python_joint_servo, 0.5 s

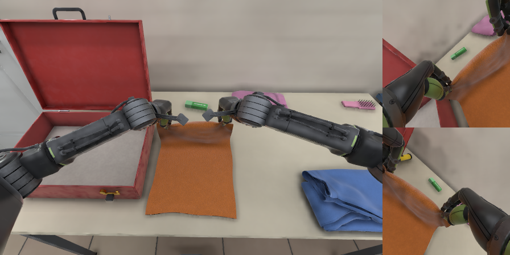R joints 67 39 -77 108 31 -69 65, 552 -109 143, 18 3 -98, 97 14 18, 0, tips 14 39 124, 22 53 126, 3 53 126, -13 47 122, -28 49 110. L joints 57 33 -66 105 26 -72 56, 557 87 125, 17 -3 -98, -97 17 -18, 0, tips 14 -35 124, 22 -50 126, 3 -49 126, -13 -47 122, -28 -49 110. Torso joints 423. Base. Head 0 48. Camera 103 0 610, 67 0 -74, 0 -100 0
right.servo_j([1.174, 0.685, -1.347, 1.883, 0.543, -1.208, 1.131])
right.gripper.move(0.000)
right.move_thumb(0.014, 0.039, 0.124)
right.move_index(0.022, 0.053, 0.126)
right.move_middle(0.003, 0.053, 0.126)
right.move_ring(-0.013, 0.047, 0.122)
right.move_little(-0.028, 0.049, 0.110)
left.servo_j([0.991, 0.578, -1.157, 1.824, 0.451, -1.249, 0.983])
left.gripper.move(0.000)
left.move_thumb(0.014, -0.035, 0.124)
left.move_index(0.022, -0.050, 0.126)
left.move_middle(0.003, -0.049, 0.126)
left.move_ring(-0.013, -0.047, 0.122)
left.move_little(-0.028, -0.049, 0.110)
torso.move(0.423)
base.move(0.000, 0.000, 0.000)
head.move(0.001, 0.837)

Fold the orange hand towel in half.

right.servo_j([1.154, 0.760, -1.360, 2.138, 0.423, -1.329, 1.261])
right.move_thumb(0.022, 0.081, 0.099)
right.move_index(0.019, 0.027, 0.113)
right.move_middle(0.005, 0.039, 0.118)
left.servo_j([0.939, 0.653, -1.147, 2.061, 0.349, -1.343, 1.078])
left.move_thumb(0.021, -0.077, 0.101)
left.move_index(0.017, -0.024, 0.111)
left.move_middle(0.006, -0.034, 0.117)
